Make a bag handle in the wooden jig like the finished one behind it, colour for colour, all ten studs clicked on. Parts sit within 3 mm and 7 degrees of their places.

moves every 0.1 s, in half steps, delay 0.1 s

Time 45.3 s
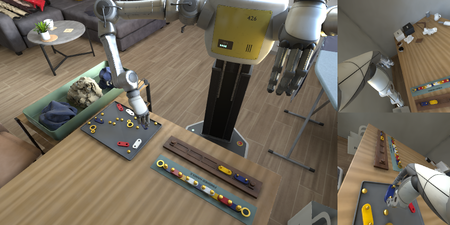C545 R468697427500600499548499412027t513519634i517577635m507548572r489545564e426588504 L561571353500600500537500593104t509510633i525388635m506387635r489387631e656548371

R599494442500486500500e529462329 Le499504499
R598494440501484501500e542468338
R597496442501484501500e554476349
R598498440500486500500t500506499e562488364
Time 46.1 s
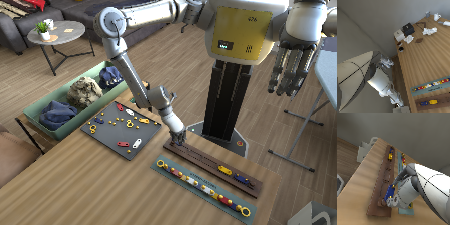C545 R509697401500600500565500424027t513519634i517577635m507548572r489545564e445578443 L561571353500600500537500593104t509510633i525388635m506387635r489387631e656548371

R598498443499486501500t500506499e576504420
R590498447497486500500t500506499e572510433
R583500451499486499500t500506499
R569502460499486499500t500506499
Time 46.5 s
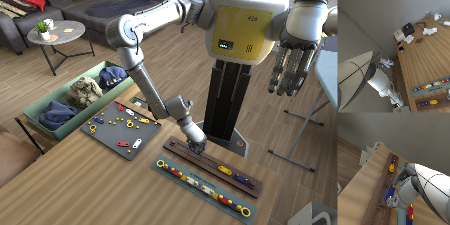C545 R532697387500600500574500433027t514519634i517577635m507548572r489545564e464580423 L561571352500600500537500593104t509510633i525388635m506387635r489387631e656548371

R555502466499486499500t499506499
R540506477499488499500t499506500
R528510485500492500500t499506500
R514506494t499506499
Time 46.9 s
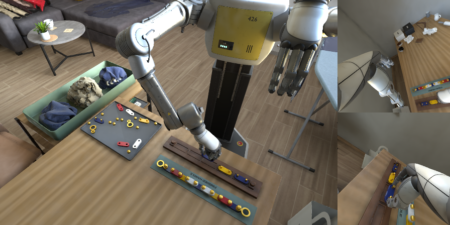C545 R542698380500600500579500439027t513519634i517577635m507548572r489545564e469584420 L561571352500600500537500593104t509510633i525388635m506387635r489387631e656548371

Rt500506499
R500498503497500500500t500506499
Rt499506499
Rt499506499
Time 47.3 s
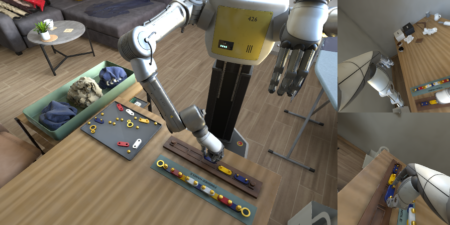C545 R544699379500600500580500441027t513519634i517577635m507548572r489545564e470585419 L561571352500600500537500593104t509510633i525388635m506387635r489387631e656548371

Rt499506499
Rt499506499
Rt499506499
R499498504t499506499
Rt499506499
Rt499506499
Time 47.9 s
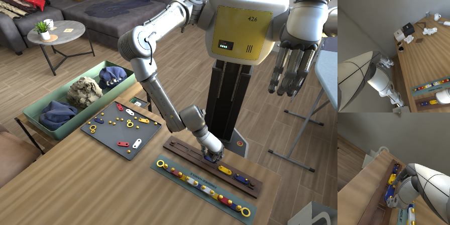C545 R544699379500600500580500441027t513519634i517577635m507548572r489545564e470585419 L561571352500600500537500593104t509510633i525388635m506387635r489387631e656548371

Rt499506499
Rt499506499
R500504503t499506500
R500516503t499506500
R501524501500498500500t499506499
R501524501t499506499
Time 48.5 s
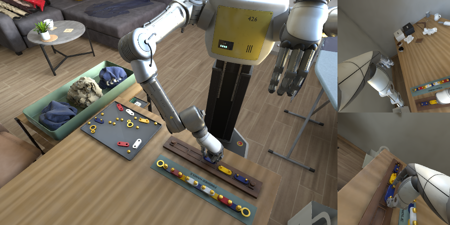C545 R544702380500600500580500441027t513519634i517577635m507548572r489545564e470587419 L561571353500600500537500593104t509510633i525388635m506387635r489387631e656548371

R500520503t499506499
R500514503t499506499
R500508500t499506499
R501504501t499506499
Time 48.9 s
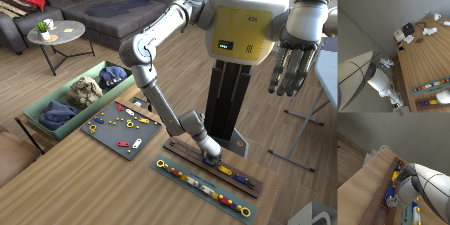C545 R544706379500600500581500441027t513519634i517577635m507548572r489545564e470592419 L561571352500600500537500593104t509510633i525388635m506387635r489387631e656548371

R500502503t499506499
Rt499506499
Rt499506499
Rt499506499
Rt499506499
Rt499503500i500497500
Rt500500501i500499500
Rt500499500i500501500
hold
Rt500499500i500501500
Rt500499500i500501500
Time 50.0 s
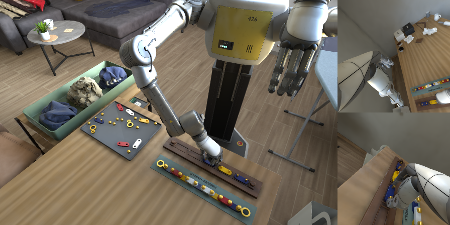C545 R544706379500600500581500441030t513518634i516579635m507548572r489545564e470593420 L561571352500600500537500593104t509510633i525388635m506387635r489387631e656548371

Rt499495500i500506500
Rt499496500i500507500m500499504r500499504
Rt500498500m500499506r500499505
Rm500500506r500499505
R500496503i500501500m500500504r500499504
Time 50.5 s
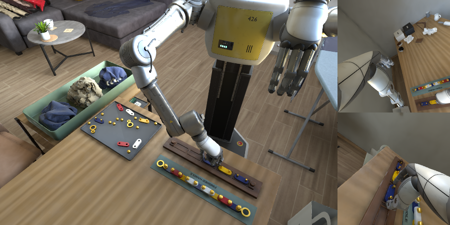C545 R544706379500600500581500441036t513514634i516586635m507547576r489544568e470593420 L561571353500600500537500593104t509510633i525388635m506387635r489387631e656548371

Rm500500503
R500490503
R500482503
R496472504
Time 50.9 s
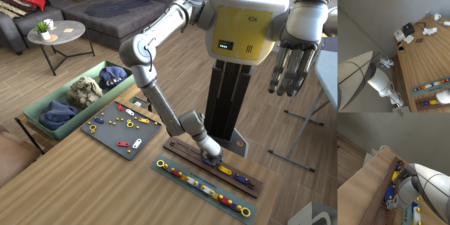C545 R543705379500600500581500441036t513515634i516586635m507547580r489543571e470592419 L561571352500600500537500593104t509510633i525388635m506387635r489387631e656548371

R489466512500498500500
R476464524500496500500
R456468539500494500500
R440476551500492500500
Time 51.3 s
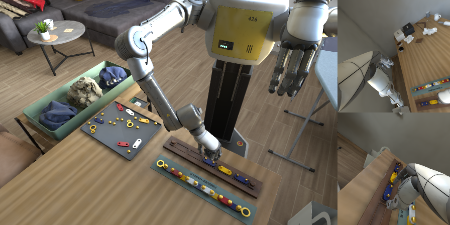C545 R540699383500600499582500443036t513515634i516586635m507547580r489543571e467586421 L561571352500600500537500593104t509510633i525388635m506387635r489387631e656548371

R429484560501492499500
R422492567501494499500
R420496570500494500500
R420498570500492500500
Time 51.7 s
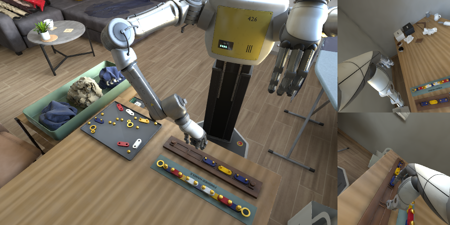C545 R524696395500600499585499447036t513515634i516586635m507547580r489543571e451585435 L561571353500600500537500593104t509510633i525388635m506387635r489387631e656548371

R418500572503492500500e425536618
R418500572503492500500
R417500570501494501500
R417500570500494500500
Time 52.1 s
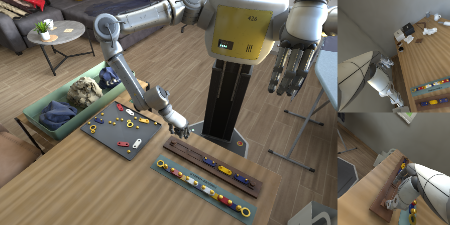C545 R507695410500600500588500452036t513515634i516586635m507547580r489543571e435590459 L561571353500600500537500593104t509510633i525388635m506387635r489387631e656548371

R420500570500494500500
R420500570500492500500
R420500570503492500500
R418500569503494500500
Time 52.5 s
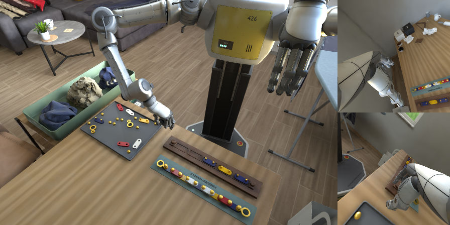C545 R489696425500600499590499457036t513515634i516586635m507547580r489543571e427592485 L561571353500600500537500593104t509510633i525388635m506387635r489387631e656548371

R419502567500494500500
R425504564500492500500
R432508560500492500500
R441512552501494501500
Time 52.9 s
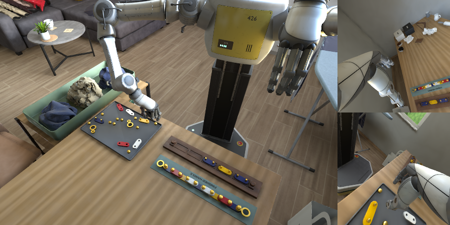C545 R472696439501600500592499462036t513515634i516586635m507547580r489543571e426590505 L561571353500600500537500593104t509510633i525388635m506387635r489387631e656548371

R452516543501494501500
R467520530500494503500
R480522519499494501500
R491518510500496500500
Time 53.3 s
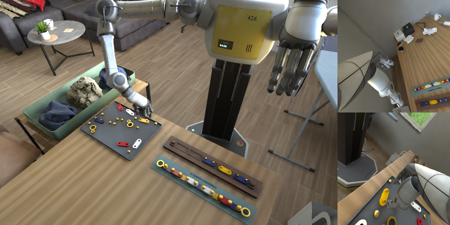C545 R462700447500600500594500466036t513515634i516586635m507547580r489543571e426590512 L561571353500600500537500593104t509510633i525388635m506387635r489387631e656548371

hold
hold
hold
hold
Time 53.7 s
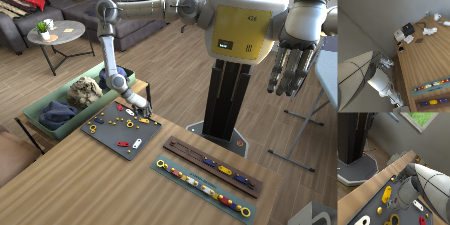C545 R461702448501600500594499467036t513515634i516586635m507547580r489543571e426591512 L561571353500600500537500593104t509510633i525388635m506387635r489387631e656548371

hold
R503498500
R504498498
hold
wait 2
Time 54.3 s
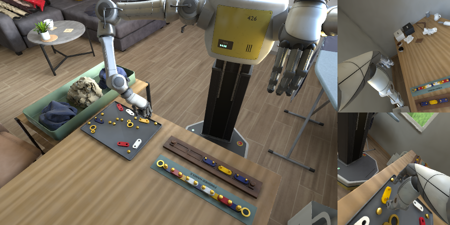C545 R462702447501600500594499467036t513515634i516586635m507547580r489543571e426592512 L561571353500600500537500593104t509510633i525388635m506387635r489387631e656548371

R503508503
R503518503
R504522501
R503520500
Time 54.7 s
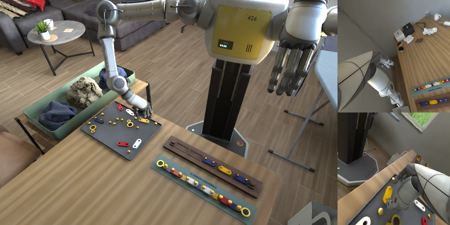C545 R462705448501600500594499467036t513515634i516586635m507547580r489543571e427593511 L561571353500600500537500593104t509510633i525388635m506387635r489387631e656548371

R500516500
R501512501
hold
hold
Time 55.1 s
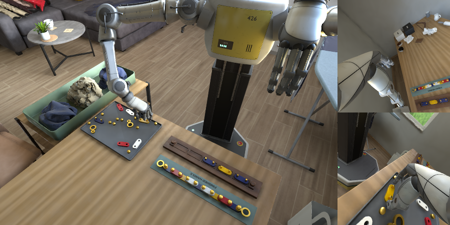C545 R462709447501600500594499467036t513515634i516586635m507547580r489543571e427596510 L561571353500600500537500593104t509510633i525388635m506387635r489387631e656548371

R501498501
hold
Ri500498500
Rt501504500i500495500
hold
Ri500495500
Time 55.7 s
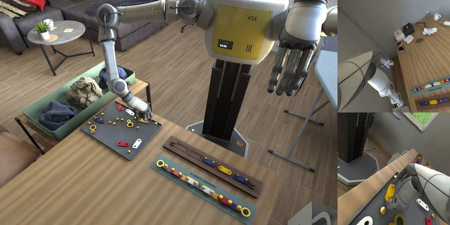C545 R462709448501600500594499467033t513516634i516583635m507547580r489543571e427596510 L561571353500600500537500593104t509510633i525388635m506387635r489387631e656548371

Rt501503500i500495500
Ri500495500
Rt501503500i500495500
Rt500501500i500498500
Rt500505499i500495499m500500497r500501498
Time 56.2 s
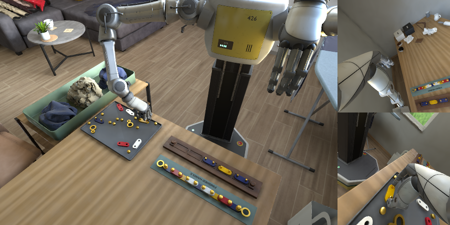C545 R462709448501600500594499467028t513519634i516578636m507547580r489543571e427596510 L561571353500600500537500593104t509510633i525388635m506387635r489387631e656548371

Rr500500497
Rt500507500i500493499m500500496r500500497
Ri501494499m500500497r500500497
Rt500506499m500500497r500500497
Rt500506499m500500497r500500497
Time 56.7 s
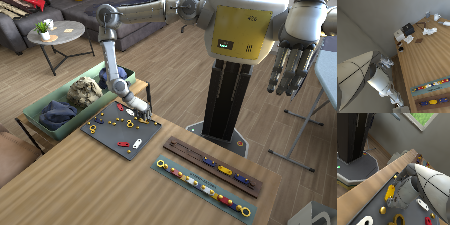C545 R462709448501600500594499467027t513520634i516578635m507547575r489544567e427596510 L561571353500600500537500593104t509510633i525388635m506387635r489387631e656548371

hold
Rt500506499m500501498r500501498
hold
hold
R501494501
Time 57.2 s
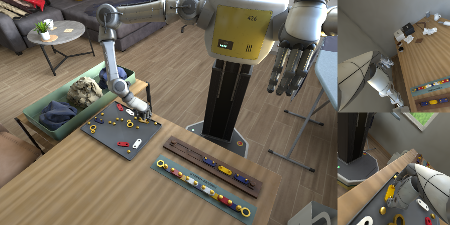C545 R462709448501600500594499467027t513519634i517577635m507548572r489544564e427596510 L561571353500600500537500593104t509510633i525388635m506387635r489387631e656548371

R501486501
R503478500
R506474500
R510468495500502500500
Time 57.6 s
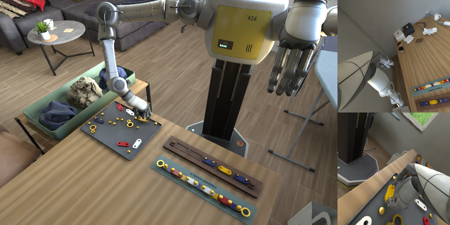C545 R462706448501600500594499467027t513519634i517577635m507548572r489545564e427595511 L561571353500600500537500593104t509510633i525388635m506387635r489387631e656548371

R515464489500504500500
R530466476500506500500
R545472463500508500500
R560480449500508500500
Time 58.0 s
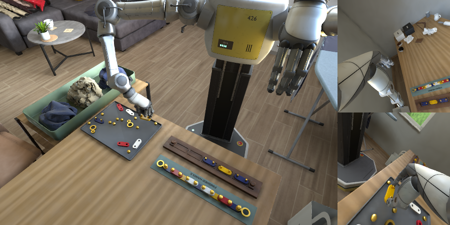C545 R468699442500600500593500463027t513519634i517577635m507548572r489545564e426590509 L561571353500600500537500593104t509510633i525388635m506387635r489387631e656548371

R570486442500508500500
R579490434500510500500
R586494430500510500500
R587496428500508500500e510508395
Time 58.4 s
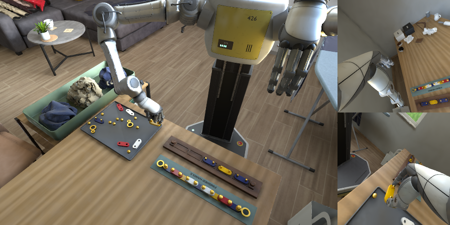C545 R481697431500600500590500457027t513519634i517577635m507548572r489545564e426592499 L561571353500600500537500593104t509510633i525388635m506387635r489387631e656548371

R589496427499508499500e518500383
R589496427499508499500e526498380
R589496427500508500500e536494375
R587496428499510501500e545486373
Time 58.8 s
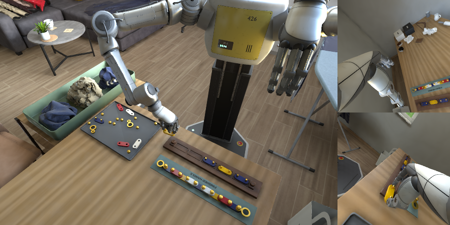C545 R500697415501600500588500452027t513519634i517577635m507548572r489545564e429593475 L561571353500600500537500593104t509510633i525388635m506387635r489387631e656548371

R586496427499510501500
R581498433500508500500
R575500439500508500500
R563502449497508500500
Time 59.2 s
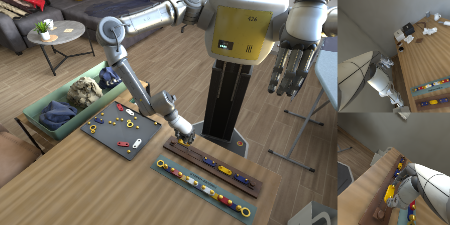C545 R517697399500600501584500446027t513519634i517577635m507548572r489545564e441589449 L561571352500600500537500593104t509510633i525388635m506387635r489387631e656548371

R551504460497508500500
R537506471499508499500
R526508480500506500500
R514506491
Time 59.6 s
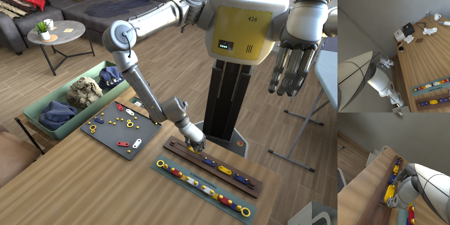C545 R527699390500600501581500441027t513519634i517577635m507548572r489545564e454586432 L561571353500600500537500593104t509510633i525388635m506387635r489387631e656548371

hold
hold
hold
hold
